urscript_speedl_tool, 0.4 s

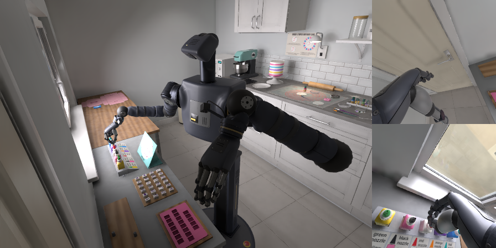R -544 681 1211, 0 100 -1, -97 0 -23, 5, tips 15 36 124, 24 55 125, 6 57 125, -10 42 56, -22 42 51. L 44 386 424, 0 100 0, 67 0 74, 96, tips 15 12 123, 21 -106 124, 4 -106 125, -13 -107 122, -28 -104 102. Base. Camera 860, -3 44 90, 100 7 0

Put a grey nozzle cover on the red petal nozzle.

speedl(in_tool([-0.098, 0.017, 0.028, 0.00, -0.02, 0.31]), a=5) # right
rq_move(255) # right
set_thumb([0.000, 0.000, 0.000]) # right
set_index([0.000, 0.000, 0.000]) # right
set_middle([0.000, 0.000, 0.000]) # right
set_ring([0.000, 0.000, 0.000]) # right
set_little([0.000, 0.000, 0.000]) # right
speedl(in_tool([0.000, 0.000, 0.000, 0.00, 0.00, 0.00]), a=5) # left
rq_move(0) # left
set_thumb([0.000, 0.000, 0.000]) # left
set_index([0.000, 0.000, 0.000]) # left
set_middle([0.000, 0.000, 0.000]) # left
set_ring([0.000, 0.000, 0.000]) # left
set_little([0.000, 0.000, 0.000]) # left
set_base([0.000, 0.000, 0.000])
